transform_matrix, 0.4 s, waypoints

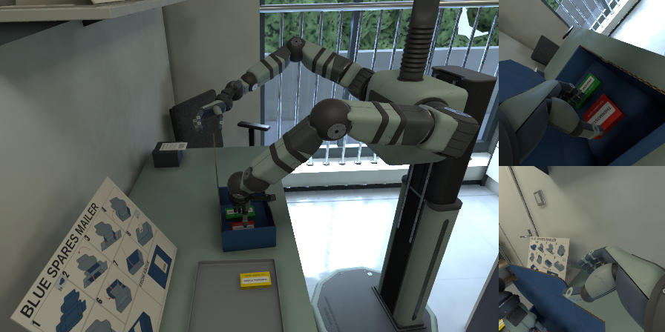R 626 -135 302, 1 87 -50, 99 4 9, 50, tips 13 8 105, 17 71 106, 3 71 105, -10 71 102. L 545 38 66, 0 1 -100, 0 100 1, 58, tips 13 -2 105, 18 -73 105, 3 -73 105, -10 -73 102. Base. Camera 621 853 693, -10 -87 -48, -99 13 -2
right matrix: -0.100 0.995 0.010 0.626 0.498 0.041 0.866 -0.135 0.861 0.092 -0.500 0.302; gripper: 0.050; thumb: 0.013 0.008 0.105; index: 0.017 0.071 0.106; middle: 0.003 0.071 0.105; ring: -0.010 0.071 0.102
left matrix: -1.000 0.003 -0.002 0.545 0.003 1.000 0.005 0.038 0.002 0.005 -1.000 0.066; gripper: 0.058; thumb: 0.013 -0.002 0.105; index: 0.018 -0.073 0.105; middle: 0.003 -0.073 0.105; ring: -0.010 -0.073 0.102
base: 0.000 0.000 0.000

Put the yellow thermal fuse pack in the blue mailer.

right matrix: -0.100 0.995 0.011 0.625 0.498 0.041 0.866 -0.135 0.861 0.092 -0.500 0.302
left matrix: -1.000 0.012 -0.002 0.533 0.012 1.000 0.007 0.113 0.002 0.007 -1.000 0.114; gripper: 0.062; thumb: 0.013 -0.001 0.105; index: 0.018 -0.077 0.105; middle: 0.003 -0.076 0.105; ring: -0.010 -0.077 0.102
